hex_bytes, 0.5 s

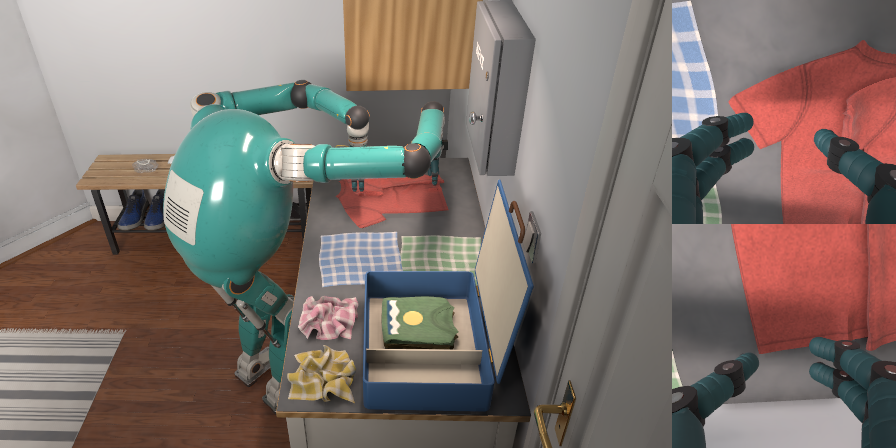R 281 1069 1702, 7 100 1, 6 -1 100, 41, tips 0 -29 145, 12 28 146, -12 29 146. L 28 1056 1664, 0 100 1, 7 0 100, 49, tips 0 33 145, 12 -32 146, -12 -32 146. Base. Camera 1187, -3 59 80, 100 4 0

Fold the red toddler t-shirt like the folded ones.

7516C2AEB80D882784D2E8008A97E68007797F38007767F373D635B41800800800B8280079A7FE80084B7FF8008497FF800800800
